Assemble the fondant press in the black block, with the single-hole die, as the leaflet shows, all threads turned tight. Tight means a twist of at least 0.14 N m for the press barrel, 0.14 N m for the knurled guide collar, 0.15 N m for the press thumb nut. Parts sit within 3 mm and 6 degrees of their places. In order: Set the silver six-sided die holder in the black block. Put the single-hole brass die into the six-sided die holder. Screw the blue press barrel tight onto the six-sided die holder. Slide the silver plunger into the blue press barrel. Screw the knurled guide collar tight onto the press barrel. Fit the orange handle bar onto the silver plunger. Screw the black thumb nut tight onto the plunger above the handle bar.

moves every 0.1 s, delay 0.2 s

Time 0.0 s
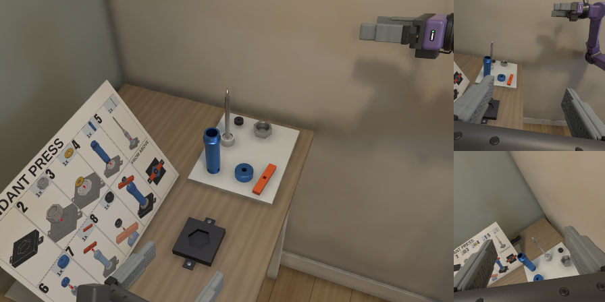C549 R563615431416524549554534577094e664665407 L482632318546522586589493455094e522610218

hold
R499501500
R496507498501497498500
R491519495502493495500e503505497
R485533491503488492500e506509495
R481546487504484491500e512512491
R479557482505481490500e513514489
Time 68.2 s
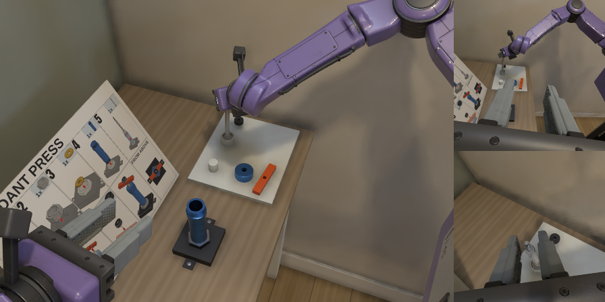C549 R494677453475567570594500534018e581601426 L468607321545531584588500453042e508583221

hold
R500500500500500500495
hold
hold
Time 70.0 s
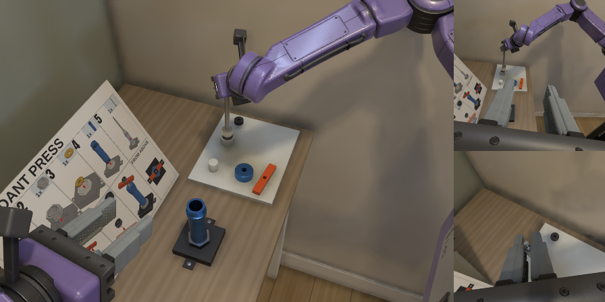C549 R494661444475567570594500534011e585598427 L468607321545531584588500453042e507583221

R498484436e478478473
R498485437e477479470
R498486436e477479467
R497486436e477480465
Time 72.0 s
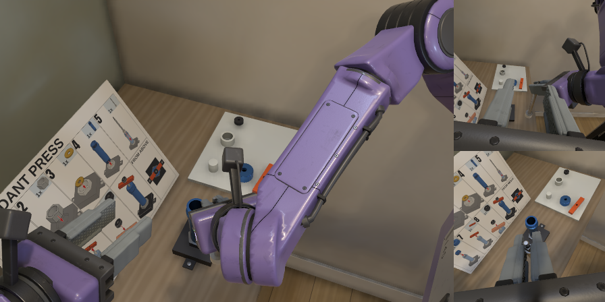C549 R490640347475567570594500534011e558578368 L468607321545531584588500453042e508583221

R496500511
R492500523
R489501534
R488502538
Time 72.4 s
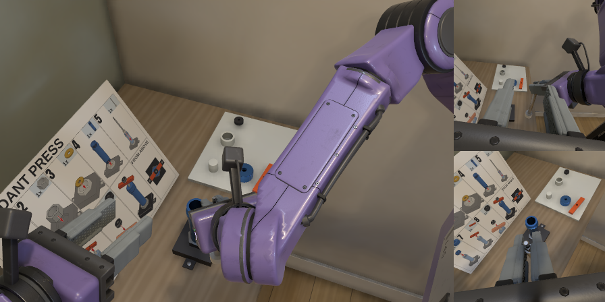C549 R490640348475567570594500534011e558578369 L468607321545531584588500453042e508583221

R487501539e499508528
R486501539
R486501538
R487501538
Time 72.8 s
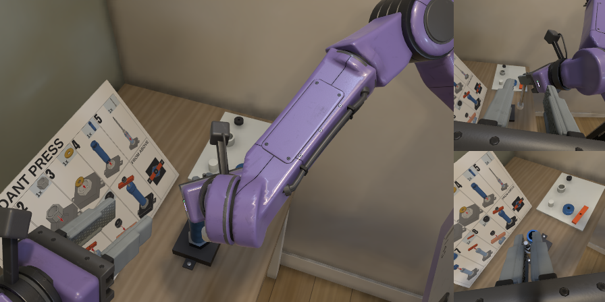C549 R486641361475567570594500534011e558580378 L468607321545531584588500453042e508583221

R489501534
R491501528
R494503516
R497505507
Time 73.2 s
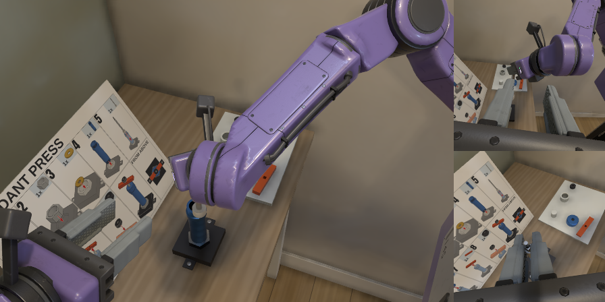C549 R481641374475567570594500534011e558583386 L468607321545531584588500453042e508583221

R500507500
R501507499
R501505500
hold
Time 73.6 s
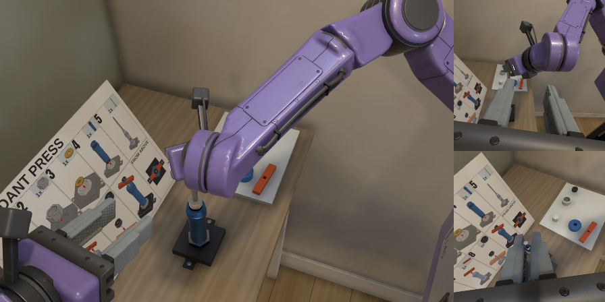C549 R479643378475567570594500534011e558584388 L468607321545531584588500453042e508583221

hold
hold
hold
R500513499e495508503
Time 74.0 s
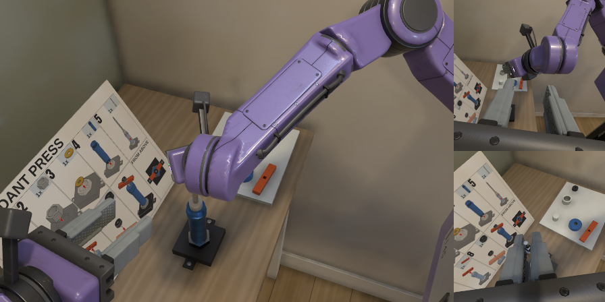C549 R479644378475567570594500534011e557585388 L468607321545531584588500453042e508583221

R500527500e492513503
R500542500e488520503
R500549500e488521501
R500553500e486524500
R501551500e487524499
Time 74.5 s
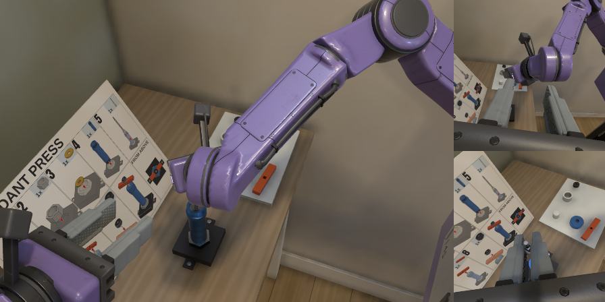C549 R479652378475567570594500534011e555588389 L468607321545531584588500453042e508583221

R501542500
R501531500
R500521500
R500514500
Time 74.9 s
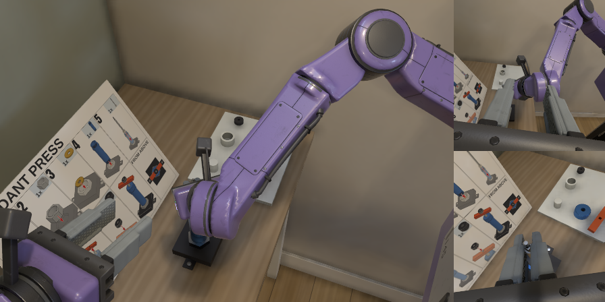C549 R479670378475567570594500534011e550597389 L468607321545531584588500453042e508583221

hold
R501503500500500500529
hold
hold
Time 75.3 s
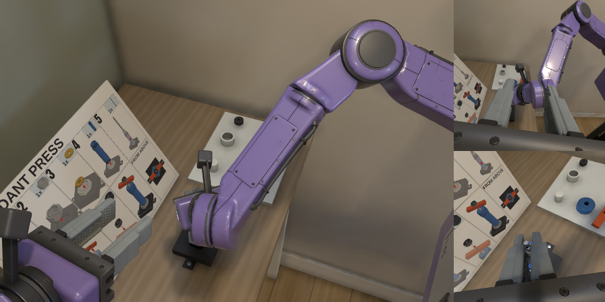C549 R479676378475567570594500534011e549600388 L468607321545531584588500453042e508583221

hold
hold
hold
hold
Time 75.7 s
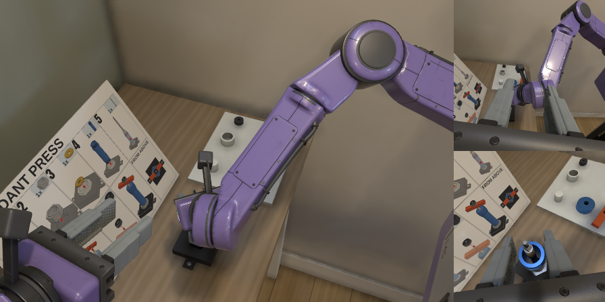C549 R479676378475567570594500534040e549600388 L468607321545531584588500453042e508583221

hold
hold
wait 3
R500487498
R501475496500500500517e506488501
